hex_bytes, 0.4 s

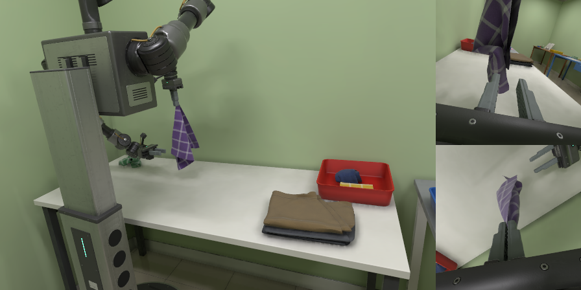R -222 230 1457, 6 100 5, -66 0 75, 2. L -337 487 1503, 84 -5 -54, -54 0 -84, 27. Base. Camera 636, -2 30 95, 100 8 0

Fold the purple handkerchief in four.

800800800800800800FFF800800800800800800C19800800800
